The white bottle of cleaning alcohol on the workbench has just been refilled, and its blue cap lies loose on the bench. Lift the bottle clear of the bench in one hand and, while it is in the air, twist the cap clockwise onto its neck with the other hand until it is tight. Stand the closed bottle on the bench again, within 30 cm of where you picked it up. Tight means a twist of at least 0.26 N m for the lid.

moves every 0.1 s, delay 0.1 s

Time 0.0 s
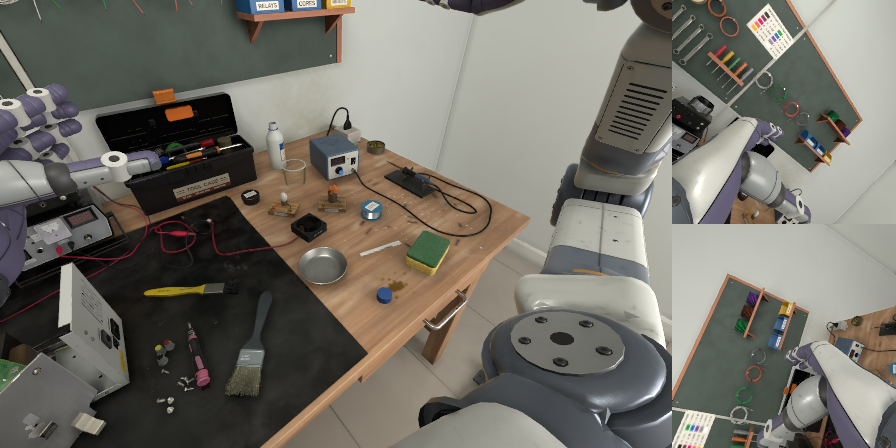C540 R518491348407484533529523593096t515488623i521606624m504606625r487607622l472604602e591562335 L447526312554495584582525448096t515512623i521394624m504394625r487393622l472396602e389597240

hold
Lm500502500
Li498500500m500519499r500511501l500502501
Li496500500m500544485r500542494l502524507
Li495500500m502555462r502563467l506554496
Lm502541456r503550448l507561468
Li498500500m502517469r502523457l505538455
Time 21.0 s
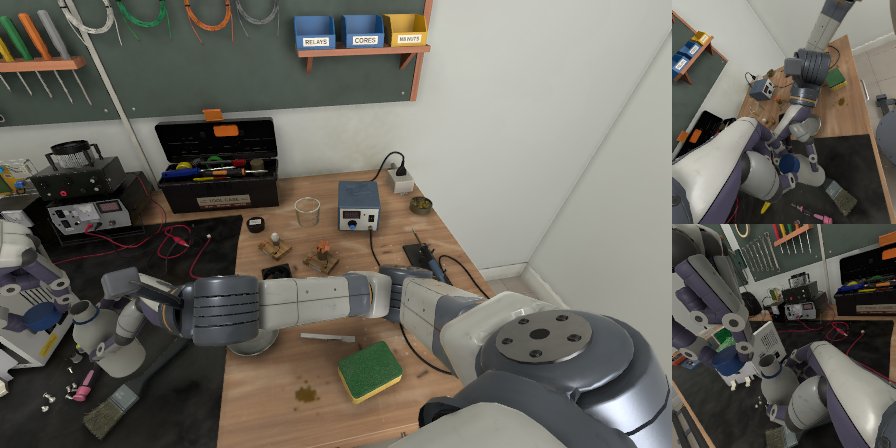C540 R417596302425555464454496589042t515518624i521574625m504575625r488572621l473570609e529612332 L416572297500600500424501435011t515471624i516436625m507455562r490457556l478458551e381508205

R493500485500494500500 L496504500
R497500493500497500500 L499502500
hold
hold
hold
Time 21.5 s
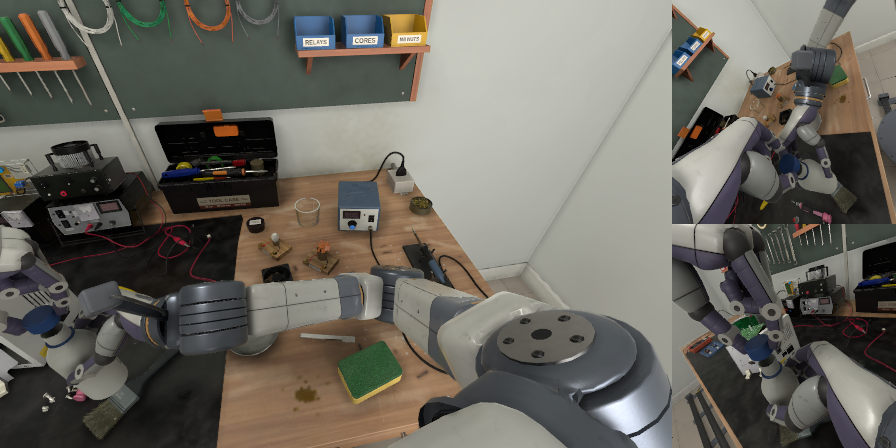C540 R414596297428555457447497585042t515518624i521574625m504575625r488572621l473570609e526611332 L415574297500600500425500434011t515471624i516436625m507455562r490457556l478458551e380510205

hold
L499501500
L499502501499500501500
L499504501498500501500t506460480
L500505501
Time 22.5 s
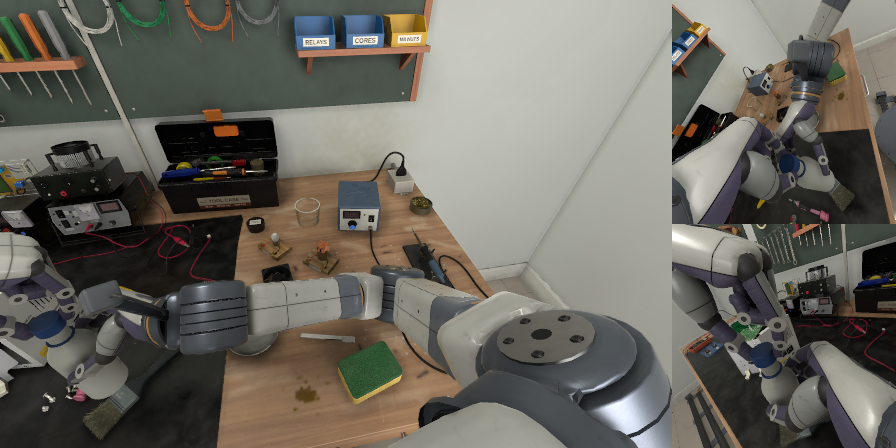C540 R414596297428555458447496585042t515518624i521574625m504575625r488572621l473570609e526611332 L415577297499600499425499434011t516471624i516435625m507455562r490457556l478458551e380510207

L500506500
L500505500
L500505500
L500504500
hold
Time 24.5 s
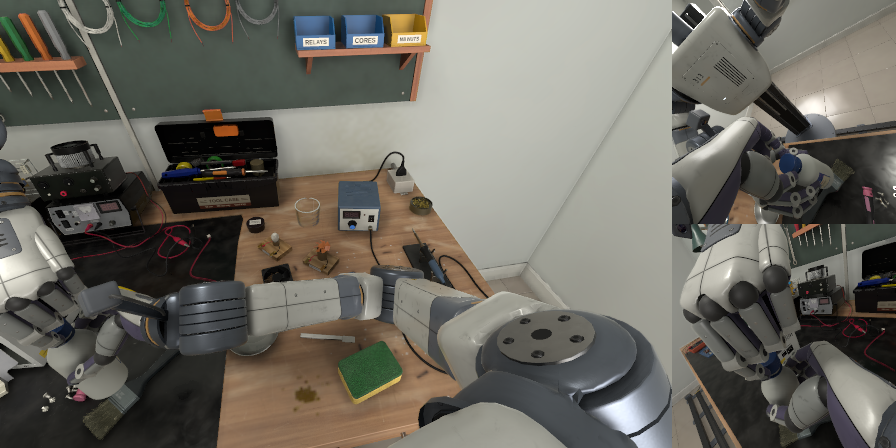C540 R414596297428555458447496585042t515518624i520574625m504575625r488572621l473570609e526611332 L415580297500600499446500584011t516471624i515435625m507455562r490457556l478458551e385526242

L500500499500552500500
L500501499500552500500
L501500500500552500500
L501500500500551500500
L500501500500552500500
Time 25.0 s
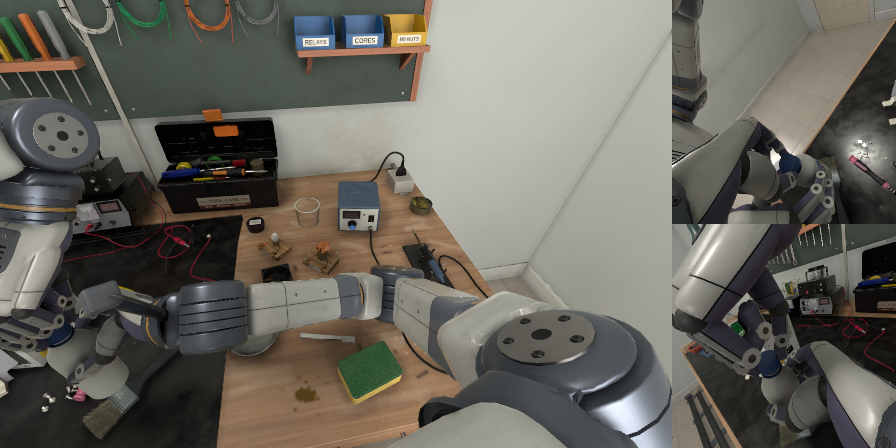C540 R414596297428555458447496585042t515518624i520574626m504575625r488572621l473570609e525611332 L415580297500600499532501595011t516471624i515435625m507455562r490457556l478458551e394520249

L499501499500552499500t504462481
L499500499500551499500
L500500499500551499500
L500501500500552500500
L500501500500551499500
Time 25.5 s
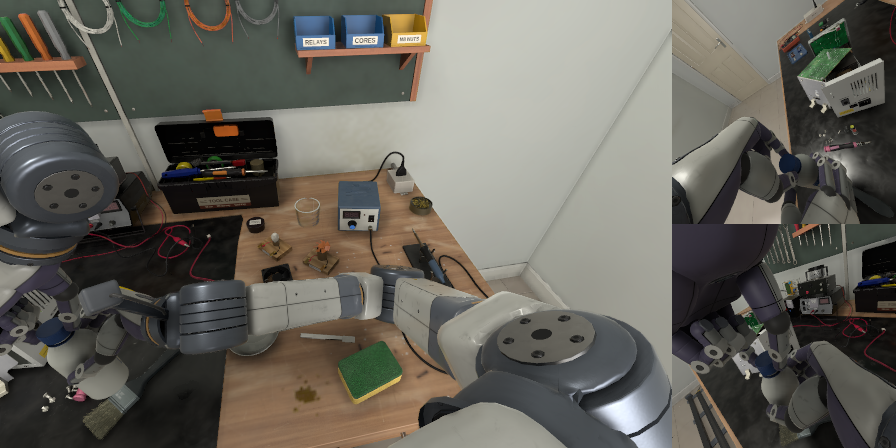C540 R414596297428555457447497585042t515518624i520574626m504575625r488572621l473570609e526611332 L415580297500600499594501534011t516471624i515435625m507455562r490457556l478458551e391517243

L499500500500551499500
L499500500500552499500
L499501500499552499500
L500501500499550499500
L500501500500548499500
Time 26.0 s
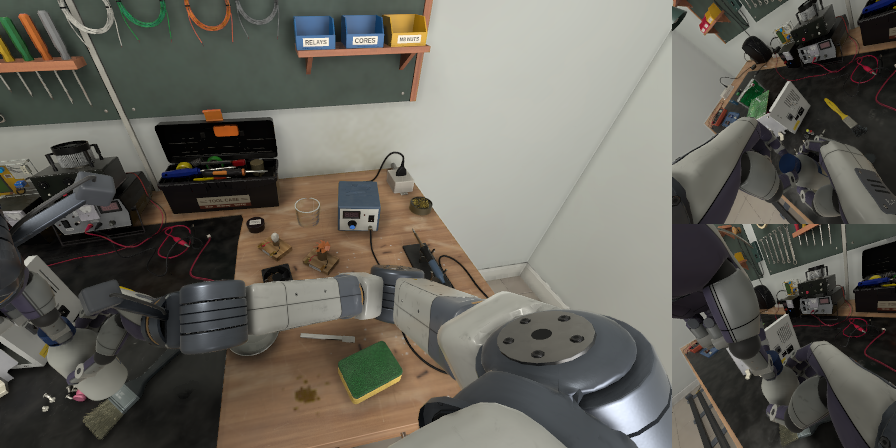C540 R414596297428555457447497585042t516518624i520574625m503575625r488572621l473570609e526611332 L415580297500600498586499448011t516471624i515435625m507455562r490457556l478458551e380520227

L499501500500544499500
L499501499500539499500t502462481i508539479
L499501500500534500500
L500501500500530500500
L500501500500525499500t496462482
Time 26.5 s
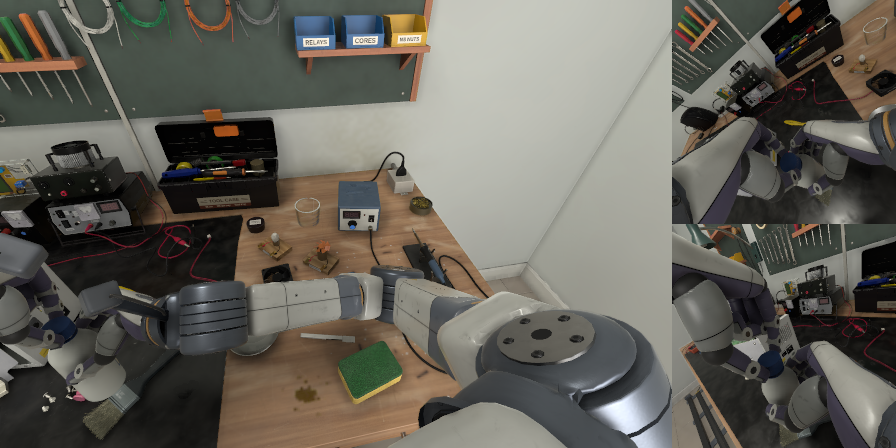C540 R414596297428555458448497585041t516518624i520574625m503574625r488571621l473570609e526611332 L414581297499600498534499406010t522470624i515435625m507455562r490457556l478458551e371530210

L500501500500516499500
Rt500542485r500495499 L500501500500510500500
L501501500500507500500t492464483
L501501500500507500500
L501501500500506500500t490464483i508540479
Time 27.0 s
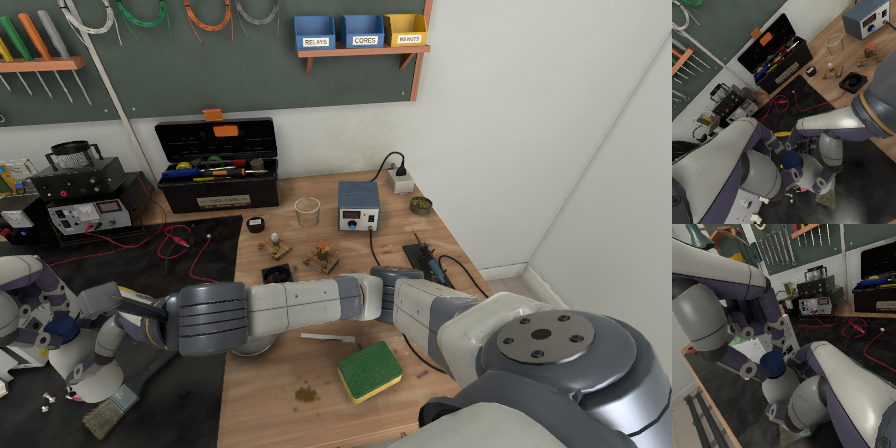C540 R414596297428555458448496585041t517517625i520573625m503574625r487570621l473570609e526611332 L414581297499600499512499401009t525469623i515435625m507455562r490457556l478458551e369534205

L500501500500506499500
Lt489464482i508540478
Rt498542485 Lt488465482
hold
Lt487465483i508541478
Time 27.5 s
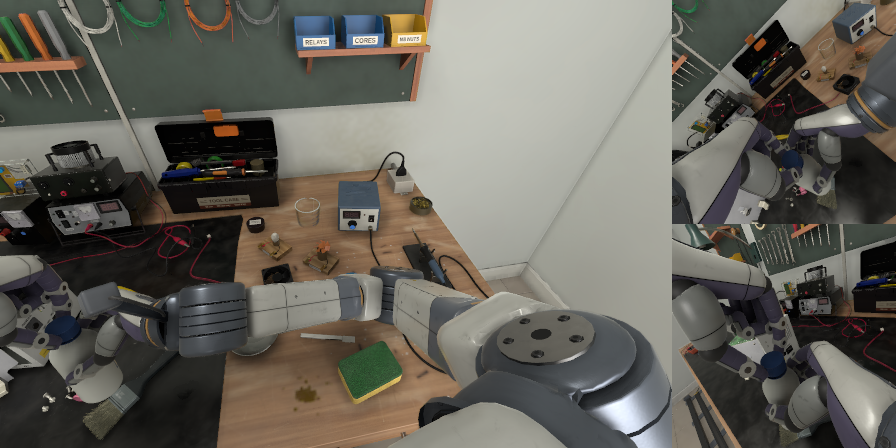C540 R414596297428555458448496585041t517517625i520573625m503574625r487570621l473570609e526612332 L414581297500600499506499400008t525468623i515435625m507455562r490457556l478458551e369535204

Lt492469486i507536482
L500501499499499500500t495487496i503516495
L500501499499497500500t500501500i500499500
L501500500500493500500t499503500i500497500
L501499500500489500500t498504500i500496500
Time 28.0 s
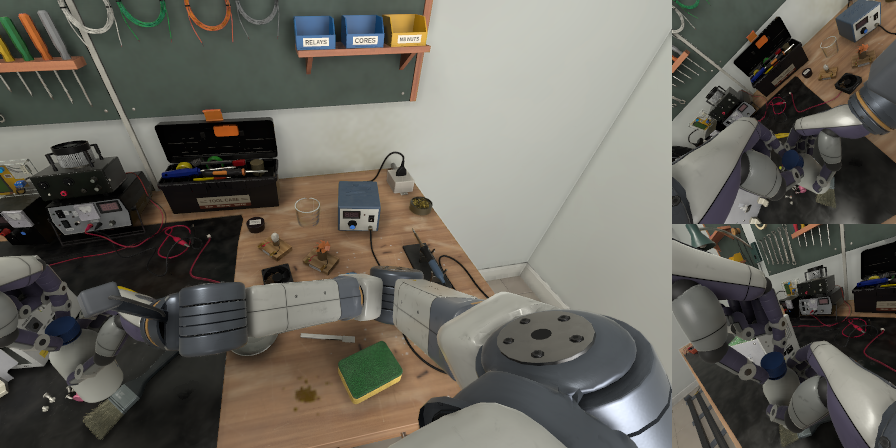C540 R414596297428555458448496585041t515517624i520573625m503574625r487571621l473570609e525612332 L414581297500600498510498401011t526470624i515434625m507455562r490457556l478458551e369534204

L500494500500486500500t494515500i500486500m500501504r500502504l500501503
L500488500500484501500t491526500i500477500m500502507r500501503
L499480499501485500500t493519501i501484500m500501508r500502507l501502506
L498474498501487500500t495509500m500500507r500500504l500501503
R502500503500501500500 L494474494504488500500i500501500m500500505r500500504
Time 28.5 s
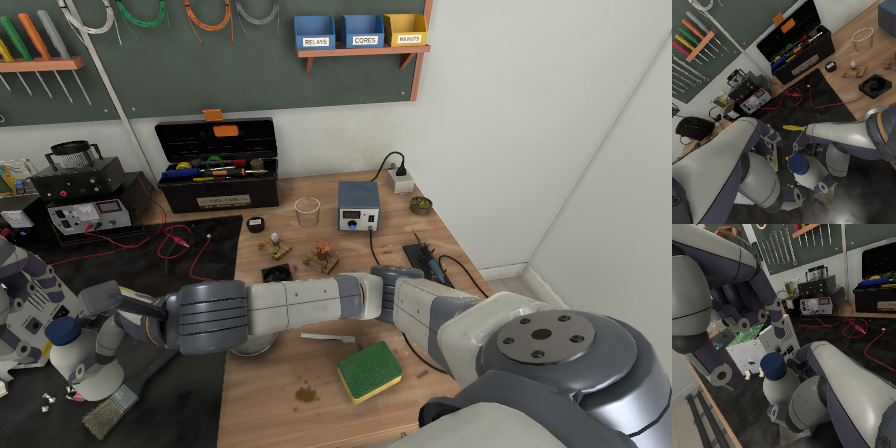C540 R414596297428555458447497585041t514518624i520573625m503575625r487571621l473570609e526611332 L414575297500600499534499406044t517494624i515412626m507456570r490459561l478460555e371530207

R504499508500503500500 L491478491506487501500r500500502l500500502
R508499517500507500500 L486485487509486501500r500500502e500495478
R512499525500511500500 L483491484511486501500
R517499535500514500500 L481494482513485501500r500501501l500500502
R520498542500517500500e520498504 L481495481513485502500r500501501
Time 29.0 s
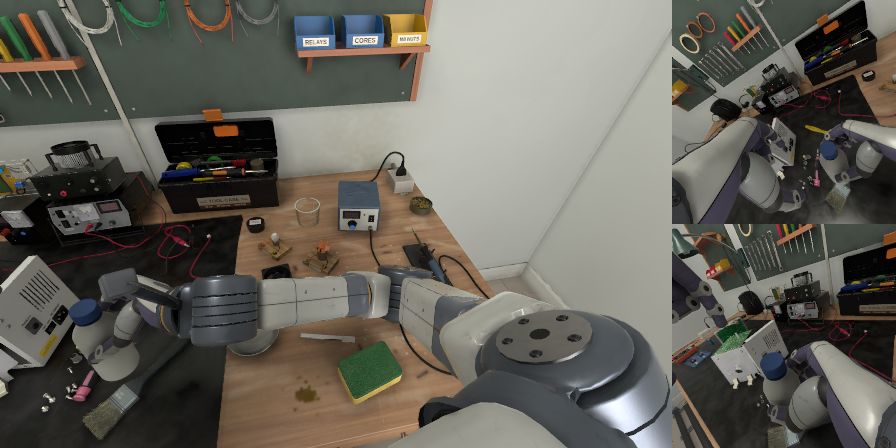C540 R418596305424555466457497590041t514518624i520573625m503575625r487571621l473570609e529612332 L408567292498599513554512417043t516493624i515414626m507457574r490459565l478460558e371527200

R522498547500519500500e520497505 L481495482513485502500r500501501l501500501
R523498549500520500500e519497504 L481495483512485502500l501501501
R523498549500520499500e517497503 L483496484511486501500
R523498549500520499500e515496503 L484497485511487501500
R522498549500520500500e512496503 L488498488508490501500
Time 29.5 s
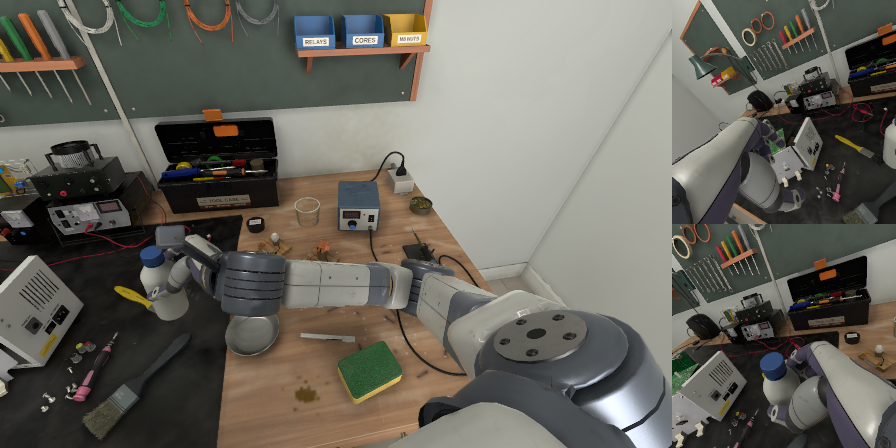C540 R429595330417555492488497599041t514518624i520573625m503575625r487572621l473570609e539611334 L398564284490594533573529438043t516493624i515414626m507457574r490460566l479461560e370531187

R522498548500520500500t502542485i500479494m501485496e510497502 L492499492505493501500
R522498549500520500500e508496502 L495499496503496500500
R522498549500520499500e506495503
R522498549500520499500e504495504
R521498549500520500500e502495504
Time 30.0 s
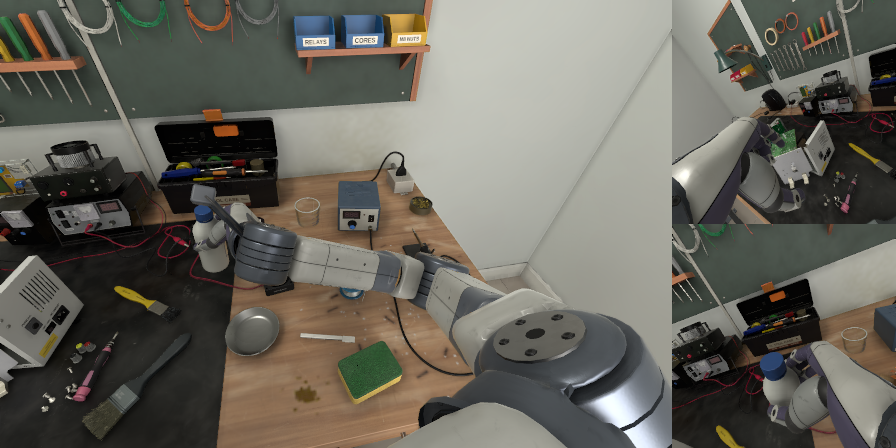C540 R440594355419556520522497597041t514518624i521573625m504575625r487572621l473570609e544608335 L395563281486591539578534447043t515493624i515414626m507457574r490460566l479461560e370534182

R521498549501521500500e499495504
R521497549501521500500t503542485e497494504
R521497549500520500500e495494504
R521498549500520499500e494494505
R520498549500520499500e491494505
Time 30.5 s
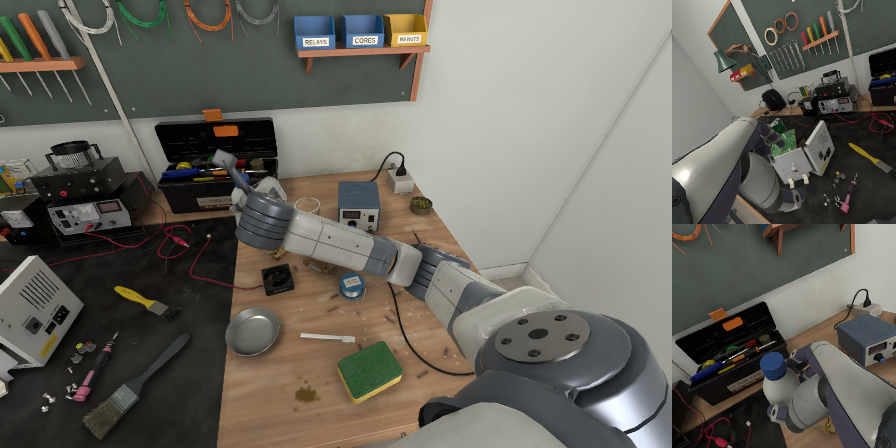C540 R451593381431556547554497584041t514518624i521573625m504575625r487572621l473570609e544606337 L395563281486591539578534447043t515493624i515414626m507457574r490460566l479461560e370534182

R520497549500520500500e489492506
R520498549500520500500e488491506
R521497550500520500500e485490507
R520498549500520500500e483489507
R520498549500520500500e480488507
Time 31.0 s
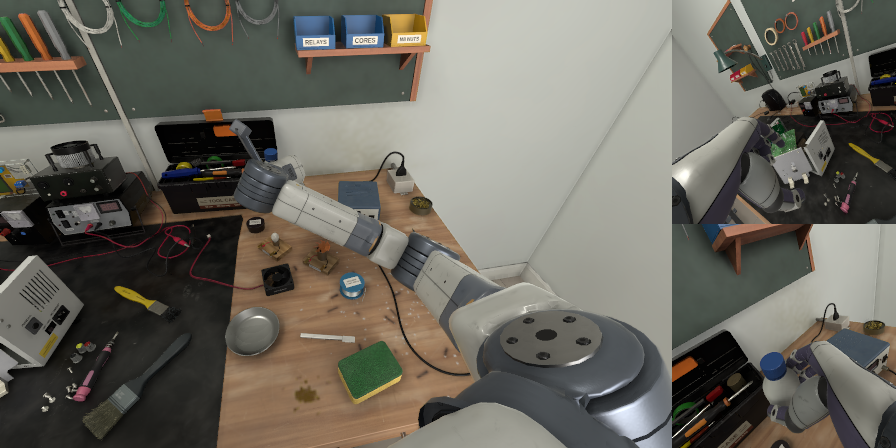C540 R464592409454556569582497558041t514518624i521573625m504575625r487572621l473570609e537601341 L395563281486591538578534447043t515493624i515414626m507457574r490460566l479461560e370533182

R519500547500520499500e478487506
R518504546501519499500t504542485m501485495e476486505
R516511541501518500500e476487504
R514518537500518500500
R511525530500516500500
